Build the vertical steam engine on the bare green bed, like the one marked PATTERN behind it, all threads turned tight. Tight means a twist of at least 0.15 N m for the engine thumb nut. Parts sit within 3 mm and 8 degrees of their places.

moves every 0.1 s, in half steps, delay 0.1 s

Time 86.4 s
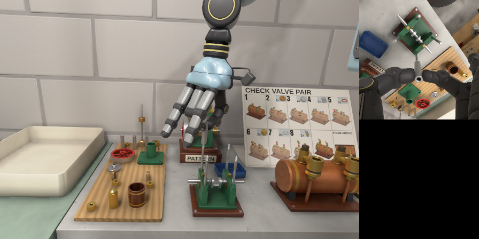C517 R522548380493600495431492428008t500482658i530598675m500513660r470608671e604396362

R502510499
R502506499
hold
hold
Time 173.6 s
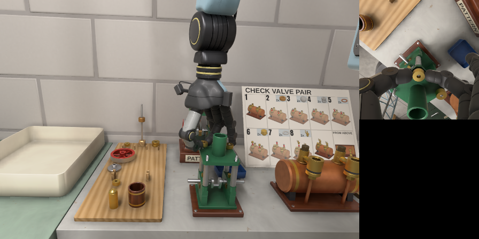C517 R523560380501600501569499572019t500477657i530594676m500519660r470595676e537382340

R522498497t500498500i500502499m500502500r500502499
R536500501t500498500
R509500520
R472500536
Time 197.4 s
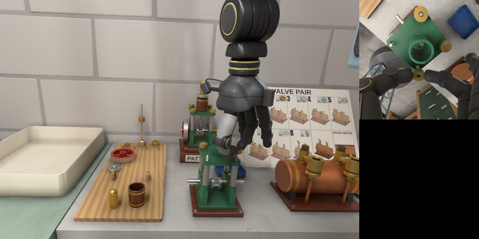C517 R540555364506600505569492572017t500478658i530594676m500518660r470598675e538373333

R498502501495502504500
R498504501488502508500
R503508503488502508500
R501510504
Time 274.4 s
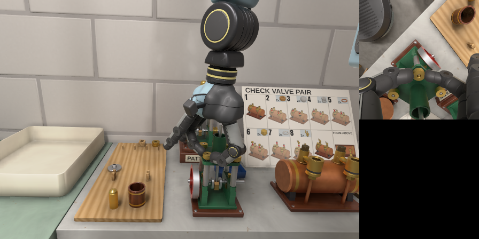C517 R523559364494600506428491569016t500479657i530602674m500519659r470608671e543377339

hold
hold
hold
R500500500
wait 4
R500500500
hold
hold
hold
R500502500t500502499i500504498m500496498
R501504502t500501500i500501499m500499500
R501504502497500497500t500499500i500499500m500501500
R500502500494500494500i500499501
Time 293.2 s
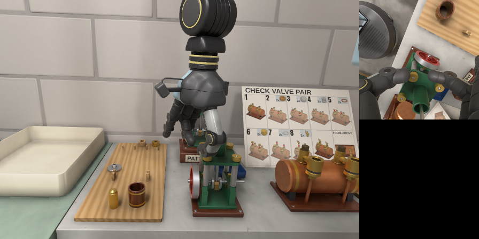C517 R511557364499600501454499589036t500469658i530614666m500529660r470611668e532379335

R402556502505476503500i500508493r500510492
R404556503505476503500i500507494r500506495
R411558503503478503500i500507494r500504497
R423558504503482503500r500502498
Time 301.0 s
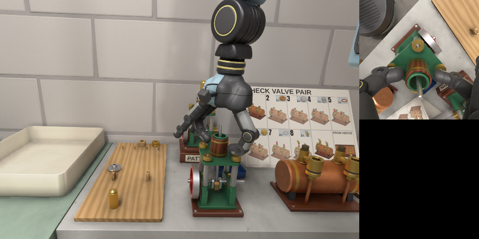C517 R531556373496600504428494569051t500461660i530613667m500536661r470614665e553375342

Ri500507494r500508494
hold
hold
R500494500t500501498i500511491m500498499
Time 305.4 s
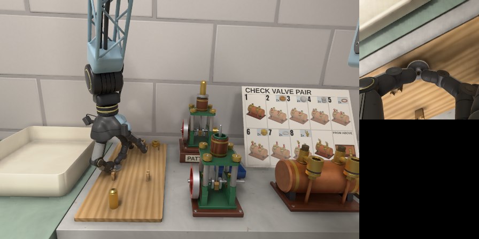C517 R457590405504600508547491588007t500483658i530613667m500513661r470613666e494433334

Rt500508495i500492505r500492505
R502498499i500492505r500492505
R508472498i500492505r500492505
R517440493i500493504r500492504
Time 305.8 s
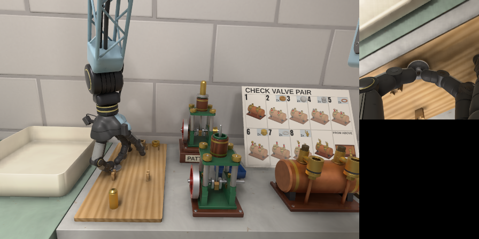C517 R457588404504600508547491588006t500483658i530603673m500513660r470603673e494431334

R539422483
R564424471
R581432465t500509495i500498501m500486492r500497501
R588436466
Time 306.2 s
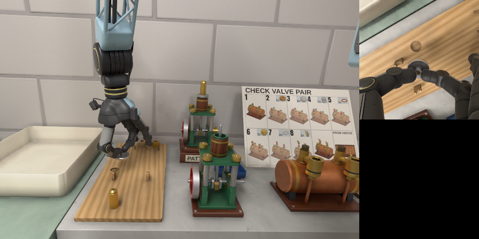C517 R468573399503600509547491588006t500483658i530598675m500513660r470597675e500412331

R589438463
R589438463
R589440463
R589440463
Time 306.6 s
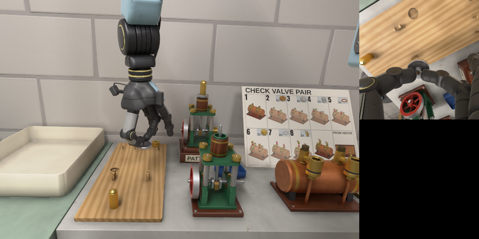C517 R487560392503600509547491588006t500483658i530597676m500513660r470595676e510393329

R587440464
R587438464
R589438463
R589440463
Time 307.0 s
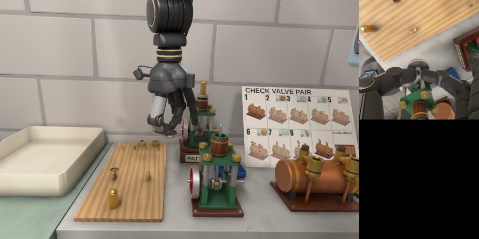C517 R505548384503600509547491588006t500483658i530597676m500513660r470595676e522377325

R589440463
R586440462
R583442465499500498500
R578448467
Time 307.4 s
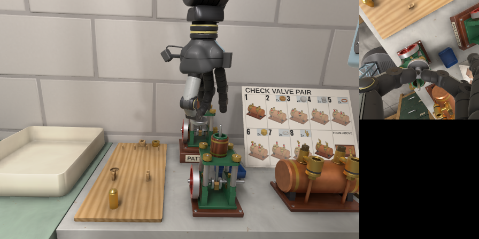C517 R523535376503600509547491588006t500483658i530597676m500513660r470595676e535363318

R558478477
R536510486
R513520496
hold
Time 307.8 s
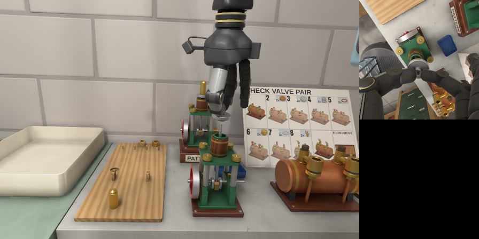C517 R531534373504600509547491588006t500483658i530597676m500513660r470595676e540360318

hold
hold
hold
R503504501493500498500
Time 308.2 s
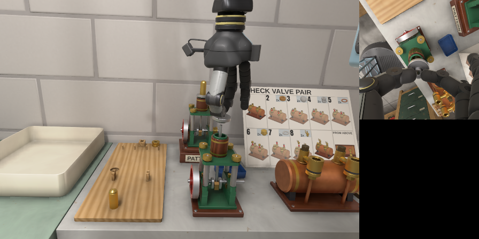C517 R531534373504600508547491588006t500483658i530597676m500513660r470595676e540360318

R505506503486502496500
R504510505484502497500
R501510504489500497500
R502510499
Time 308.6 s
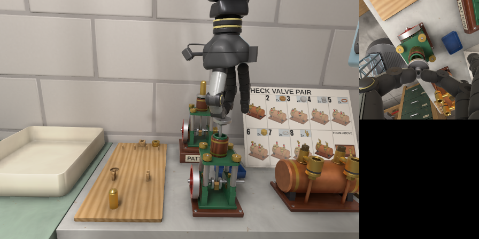C517 R532536373506600499548498588006t500483658i530597676m500513660r470595676e539364322

R501508497
R500498500
R500496500
hold
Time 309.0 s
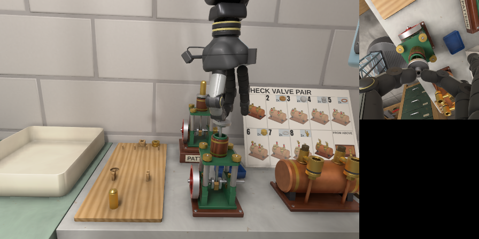C517 R532536373506600499547498588006t500483658i530597676m500513661r470595676e539364322

hold
hold
hold
hold
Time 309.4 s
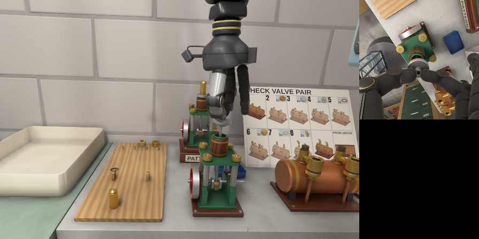C517 R532537373506600499547498588006t500483658i530597676m500513661r470595676e539364322

R500494500
R500490500
R500490500
hold
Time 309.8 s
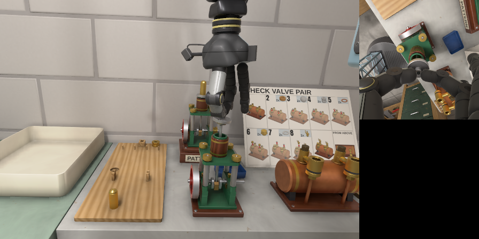C517 R532535373506600499547498588006t500483658i530597676m500513661r470595676e540363322

hold
hold
R499502498499500496500
R499502498499500490500
R498504501500500485500
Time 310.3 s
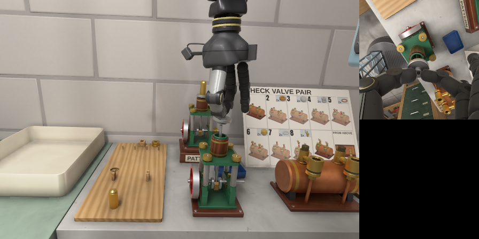C517 R532535373508600498547498588006t500483658i530597676m500513661r470595676e537364321

R496506501500500487500
R498506501
R502508499
R504510499499500498500
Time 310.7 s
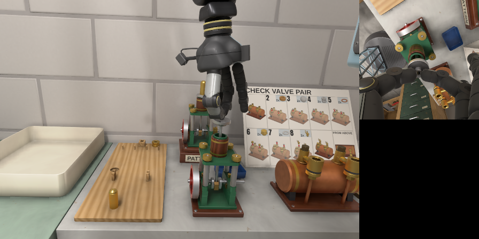C517 R532537373515599498547494588006t500483658i530597676m500513661r470595676e531366319

R502510499
R500508500
hold
hold
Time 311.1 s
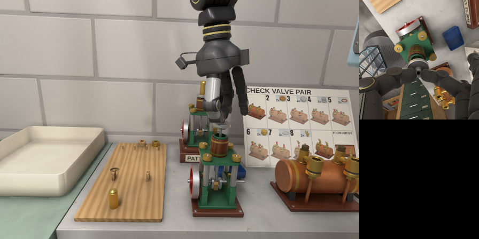C517 R532539373516599498547494588006t500483658i530597676m500513661r470595676e530368320

hold
R501510497
R501520497
R501526497
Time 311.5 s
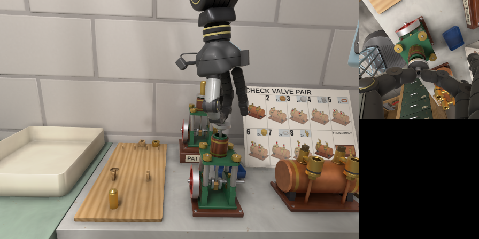C517 R532540373516599498547494588006t500483658i530597676m500513661r470595676e529369321

R502526499t500507496m500489494
R502518499t500502499m500496498
R502510499t500499500m500501500
hold
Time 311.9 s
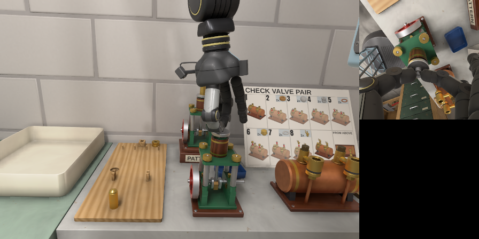C517 R532544372516599498547494588007t500483658i530597676m500513660r470595676e528371324

Rt500499500m500502500
Rt500498500
Rt500496500m500504500
Rt500496500i500502499m500504500r500502499
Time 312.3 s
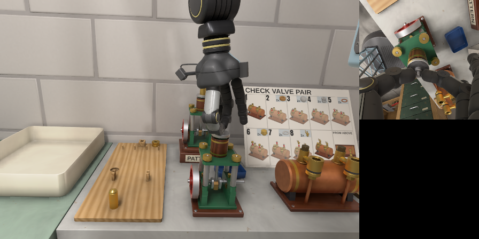C517 R532545372516599498547494588010t500481658i530597676m500514660r470595676e528372324

Rt500498500i500513492r500514493
R499496498t500501500i500516490r500520489
R496470499t500498500i500516490m500504500r500519488
R489446497501500502500t500494500i500515489m500507500r500514489
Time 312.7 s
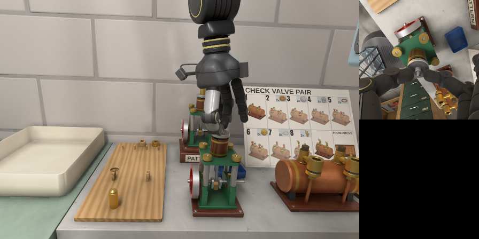C517 R532544372516599498547494588016t500479658i530610668m500518660r470611668e528370322

R460468492501500504500t500493500i500511491m500507500r500510492
R428518485501500504500i500507494r500507494
R405556484501500504500t500497500r500504497
R400564484504500505500
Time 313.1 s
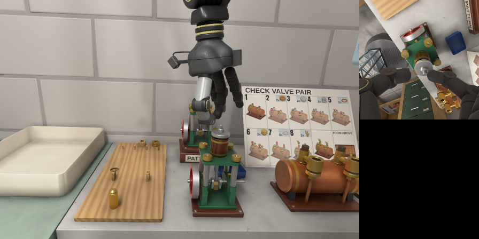C517 R521542371513599499547495588029t500473658i530623658m500525660r470623658e523372319

R405560480504500507500i500501499
R408560481504500507500
R404562483504498507500
R402564483502500508500
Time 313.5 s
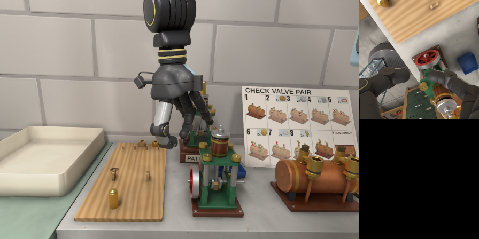C517 R501555367510599501548494588030t500472658i530625657m500526660r470625657e511383319

R406560482502500508500
R408560481504500507500
R408560483504500507500
R413558484504500507500
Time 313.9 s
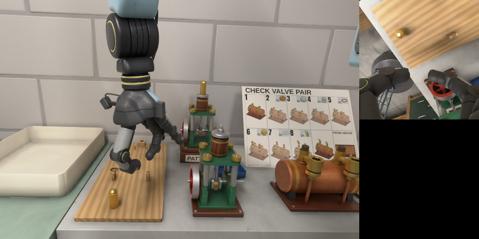C517 R481568363506600503548494588031t500472658i530625657m500526660r470624657e499395318

R435552487
R460546492501500504500
R480528496501500504500
hold
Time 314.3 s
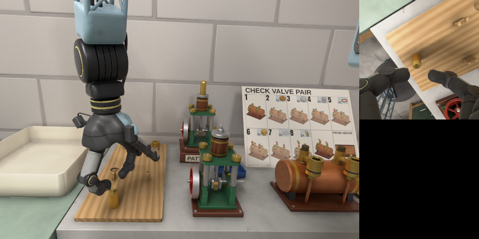C517 R469579361504600504548494588031t500472658i530625657m500526660r470624657e493404317

R502500499
hold
R501502502
R503518501
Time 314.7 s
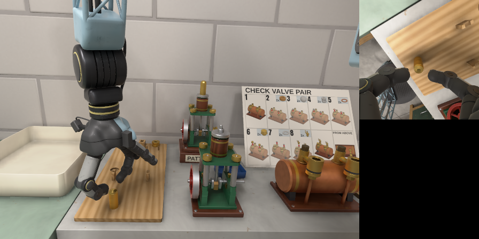C517 R468579361503600505548495588031t500472658i530625657m500526660r470624657e493404317

R504536499t500502500m500498500
R504542499t500505500m500495500
R501534502t500509500m500491500
R502520499t500510500m500494500
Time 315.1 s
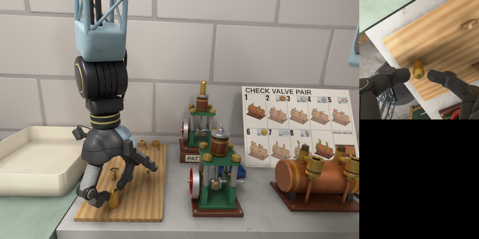C517 R469586361503600505548495588025t500475658i530625657m500522661r470624657e492411320

Rt500503500m500494500
Rt500497499m500498498
R500502500t500498498i500496503m500494496r500498502
Rt500501498i500493506m500492496r500493506
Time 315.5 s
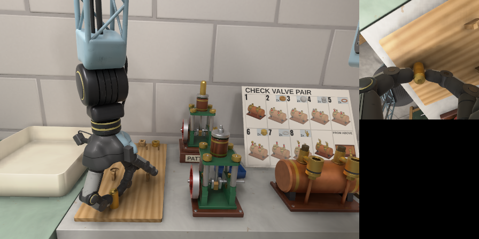C517 R469588361503600505548495588018t500477658i530624657m500518660r470624657e492411320

Rt500503498i500492506r500492506
Rt500505499i500492506r500492506
R502500499500498500500i500492506m500494498r500492506
Ri500492505m500493498r500492505
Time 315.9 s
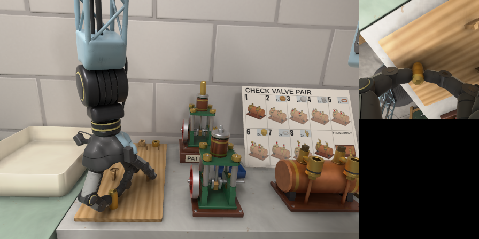C517 R469588361502600505548495588016t500478657i530615664m500517659r470615664e492411320

Ri500492505m500493497r500492505
R500496500i500492505r500492505
R502470499t500504498i500492505r500492505
R504438501i500492504r500492505
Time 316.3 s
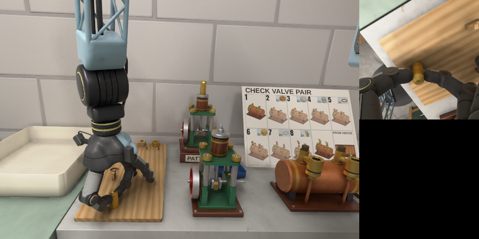C517 R469587361503600505547495588016t500478658i530605671m500517660r470605671e492410320

R518416503i500491504r500493503
R535410505
R558416511
R574426514i500498501r500497501
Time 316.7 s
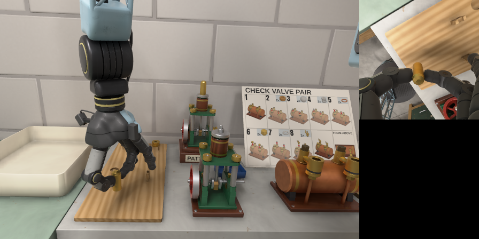C517 R475568362502600505547494588016t500478657i530596675m500517660r470597675e500394317

R587434516
R592436517
R593436516
R592438517
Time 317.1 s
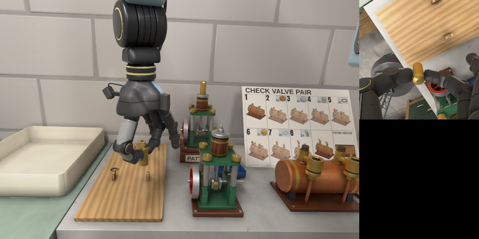C517 R492556365502600505547495588016t500478657i530594676m500517660r470595676e514379320

R592438519
R592438519
R594438518
R593438516
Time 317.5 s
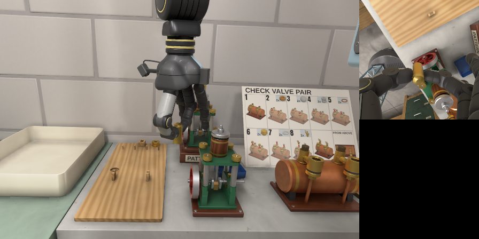C517 R511543369502600505547495588016t500478657i530594676m500517660r470594676e530367320

R589440516
R582446514
R560476510
R535510505
